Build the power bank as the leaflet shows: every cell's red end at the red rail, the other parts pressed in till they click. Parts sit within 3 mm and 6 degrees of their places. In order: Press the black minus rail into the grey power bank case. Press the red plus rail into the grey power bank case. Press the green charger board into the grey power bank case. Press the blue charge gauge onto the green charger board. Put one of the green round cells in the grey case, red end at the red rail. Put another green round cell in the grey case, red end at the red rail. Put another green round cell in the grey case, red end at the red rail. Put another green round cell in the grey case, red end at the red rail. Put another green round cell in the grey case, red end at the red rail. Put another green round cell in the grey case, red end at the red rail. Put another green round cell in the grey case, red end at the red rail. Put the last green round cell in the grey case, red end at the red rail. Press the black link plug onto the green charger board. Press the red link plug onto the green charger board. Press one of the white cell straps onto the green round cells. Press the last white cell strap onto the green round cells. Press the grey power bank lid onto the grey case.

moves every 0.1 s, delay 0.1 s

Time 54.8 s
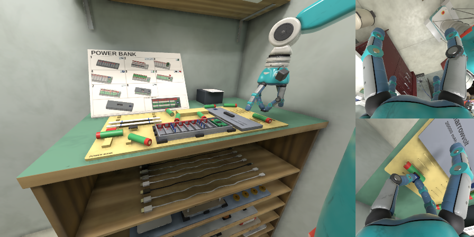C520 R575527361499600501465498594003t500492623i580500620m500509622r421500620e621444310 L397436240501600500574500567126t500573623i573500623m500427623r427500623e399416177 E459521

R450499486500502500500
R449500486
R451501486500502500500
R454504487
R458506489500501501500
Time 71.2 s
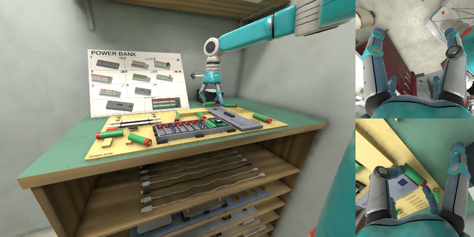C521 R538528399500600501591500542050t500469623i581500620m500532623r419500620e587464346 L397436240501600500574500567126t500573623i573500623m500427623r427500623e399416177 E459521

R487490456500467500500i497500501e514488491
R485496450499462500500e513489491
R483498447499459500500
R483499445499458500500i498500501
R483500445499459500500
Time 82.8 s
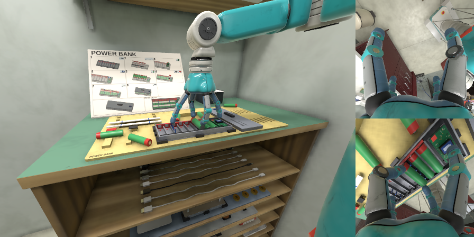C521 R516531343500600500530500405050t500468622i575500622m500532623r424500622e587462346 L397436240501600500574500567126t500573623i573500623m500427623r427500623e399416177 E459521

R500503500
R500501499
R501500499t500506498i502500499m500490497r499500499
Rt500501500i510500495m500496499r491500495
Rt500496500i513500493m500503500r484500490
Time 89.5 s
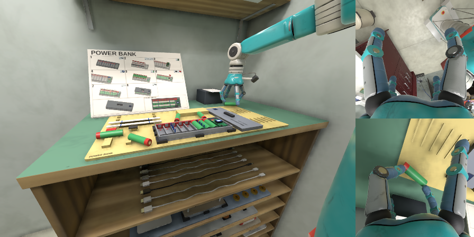C521 R566530408499600501400499505050t500468623i586500617m500531623r417500618e595464342 L397436240501600500574500567126t500573623i573500623m500427623r427500623e399416177 E459521

R483480480500484500500r505500503e509488492
R478487473500478500500
R474493469500474500500
R470496465500471500500
R468498461500468500500
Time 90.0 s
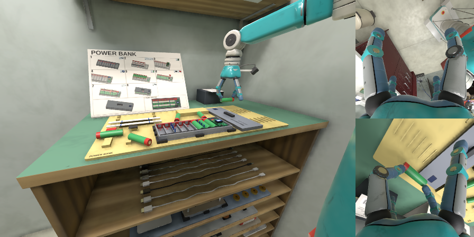C521 R555524395499600501406500467050t500468623i585500618m500531623r422500621e599458339 L397435240501600500574500567126t500573623i573500623m500427623r427500623e399416177 E459521

R466498459500466500500
R464498456500464500500
R463498456499463500500
R463499456499463500500
R463499456499464500500
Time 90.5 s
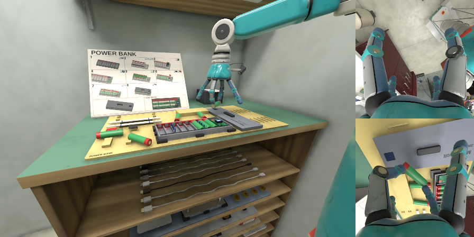C520 R536523372500600501447501415050t500468623i585500618m500531623r422500621e600456338 L397435240501600500574500567126t500573623i573500623m500427623r427500623e399416177 E459521

R465499458500466500500e484501510
R467499461500468500500
R470501463499470500500
R473503467499472500500
R477504472500477501500
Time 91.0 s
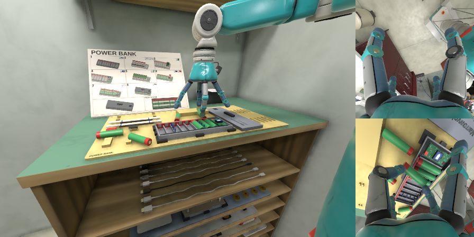C521 R518524350500600501506501400050t500468623i585500618m500531623r422500621e590458344 L397435240501600500574500567126t500573623i573500623m500427623r427500623e399416177 E459521

R481504477500482501500
R488503485500488500500
R495500493500494500500
hold
hold
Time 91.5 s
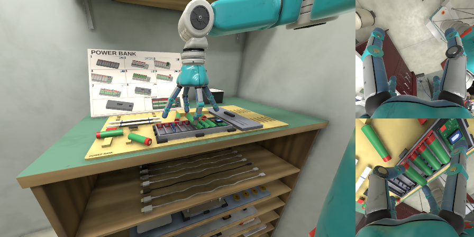C521 R510526341499600501531501405050t500468623i585500618m500531623r422500621e582461348 L397435240501600500574500567126t500573623i573500623m500427623r427500623e399416177 E459521

hold
R500504499
R500508498499501500500
R501510498
R501510499
R500508499
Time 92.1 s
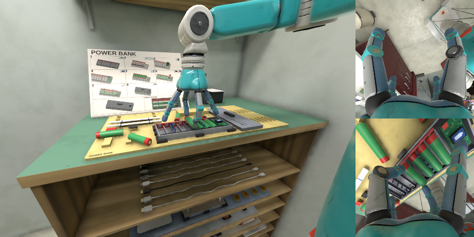C521 R510529341499600500530500405050t500468623i585500618m500531623r422500621e582462348 L397435240501600500574500567126t500573623i573500623m500427623r427500623e399416177 E459521

R500505499
R500502499
R501501499r500500499
Rt500505498i503500498m500493498r495500497
Rt500499500i505500496m500501500r489500494
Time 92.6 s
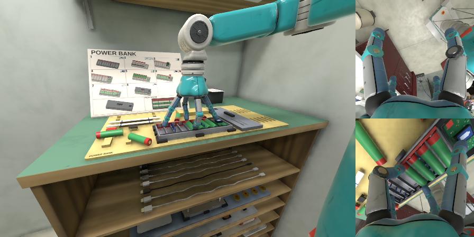C521 R510532341499600500530500405050t500468623i585500618m500531623r423500621e581464348 L397435240501600500574500567126t500573623i573500623m500427623r427500623e399416177 E459521

Rt500496500i510500492m500505500r489500493
Rt500495501m500506501r489500492
R500499500t500494501i508500493
Rt500495501r494500495
Ri505500496m500501500
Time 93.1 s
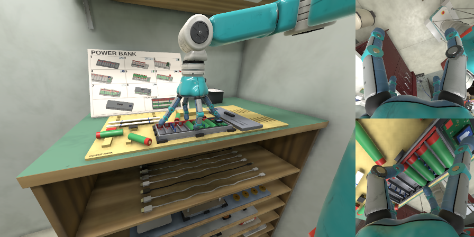C520 R510532341499600500530500405059t500464623i591500613m500536623r412500615e581464348 L397435240501600500574500567126t500573623i573500623m500427623r427500623e399416177 E459521

Rt500498500
Rt500501500
hold
Rt500502500
hold
hold
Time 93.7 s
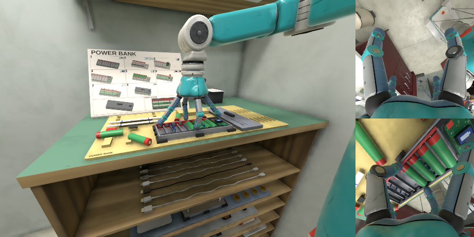C521 R510533341499600500530500405061t500462623i596500609m500537623r410500613e581464348 L397435240501600500574500567126t500573623i573500623m500427623r427500623e399416177 E459521

R499491504500502500500
R496484510500505500500t500496500m500504500
R488485526501514500500t500495500m500505500
R482491540501521500500e482499505
R480496543500522500500
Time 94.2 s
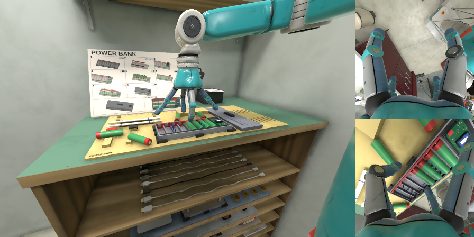C520 R506528349499600500515501401068t500459623i596500609m500540623r409500613e579463349 L397435240501600500574500567126t500573623i573500623m500427623r427500623e399416177 E459521

R483499536500519500500
R491500521500512500500
hold
R500498500
R500498499
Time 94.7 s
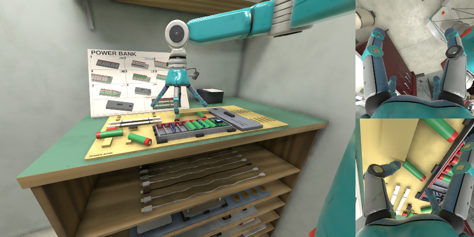C521 R501528362500600500492500400070t500458623i596500609m500542623r409500613e572464351 L397436240501600500574500567126t500573623i573500623m500427623r427500623e399416177 E459521

R500499499
R500503499501500500500
R500507498502499500500
R500509498
R500509499500500500500
R501507499
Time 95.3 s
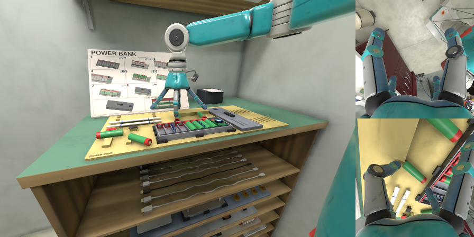C521 R500531362500600502493502400070t500458623i596500609m500542623r409500613e571466351 L397436240501600500574500567126t500573623i573500623m500427623r427500623e399416177 E459521

R501504500
hold
R500500499
Rt500504500m500496500r494500495
Rt500505500m500495500
